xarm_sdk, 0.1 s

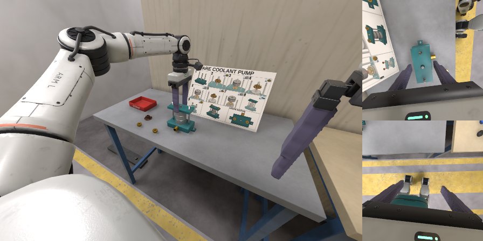R 318 -61 242, 0 0 -100, 0 -100 0, 128. L 551 393 123, 0 0 -100, -98 -17 0, 74. Base. Camera 139 56 407, 64 52 -57, 63 -78 0
right.set_servo_cartesian([318.0, -60.8, 242.4, -180.0, 0.0, 0.0])
right.set_gripper_position(850)
left.set_servo_cartesian([550.6, 392.6, 123.1, -180.0, -0.2, -80.0])
left.set_gripper_position(491)
base.move(0.0, 0.0, 0.0)

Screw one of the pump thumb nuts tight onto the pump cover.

right.set_servo_cartesian([318.0, -61.0, 242.4, -180.0, 0.0, 0.0])
left.set_servo_cartesian([550.1, 392.1, 128.5, -180.1, -0.2, -80.0])
